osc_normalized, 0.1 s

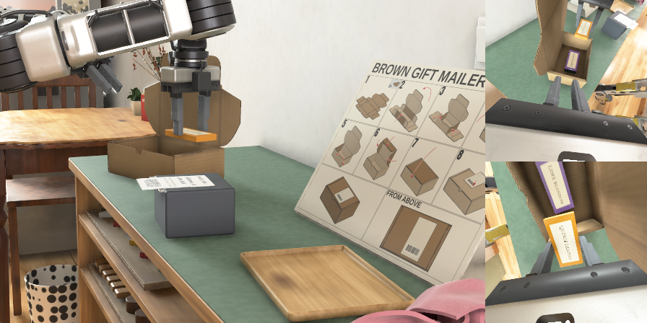R 463 -133 117, -1 0 -100, 100 -4 -1, 49. L 464 149 177, 16 -77 -62, -99 -14 -7, 20. Base. Camera -436 -1244 340, 67 71 -20, 73 -68 1

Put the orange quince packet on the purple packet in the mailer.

[0.010, 0.117, -0.020, -0.009, 0.010, 0.032, 0.17, 0.000, 0.000, 0.000, 0.000, 0.000, 0.000, 0.63, 0.000, 0.000, 0.000]
